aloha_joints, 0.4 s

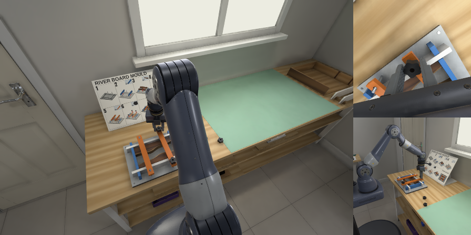R joints 4 49 77 0 54 -161, 570 -34 867, 0 0 -100, -38 -92 0, 31. Torso joints 496. Base. Camera 15 119 1524, 64 -30 -71, -42 -91 0
[0.067, 0.859, 1.336, -0.003, 0.949, -2.813, 0.28, 0.496, 0.000, 0.000, 0.000]

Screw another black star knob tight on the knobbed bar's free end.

[0.067, 0.872, 1.340, -0.003, 0.929, -2.433, 0.00, 0.496, 0.000, 0.000, 0.000]
